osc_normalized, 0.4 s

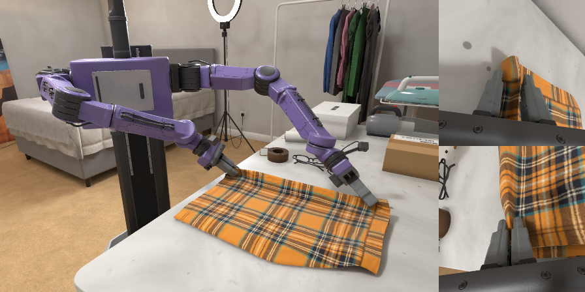R 342 353 41, 17 75 -64, 73 -53 -43, 8. L 604 673 37, 77 34 -55, 63 -59 51, 27. Camera 1180 163 444, -93 16 -34, 18 98 -2

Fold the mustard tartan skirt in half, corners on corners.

[0.000, -0.001, 0.002, -0.009, 0.008, -0.002, -0.02, 0.000, 0.000, -0.003, 0.000, 0.000, 0.000, -0.05]
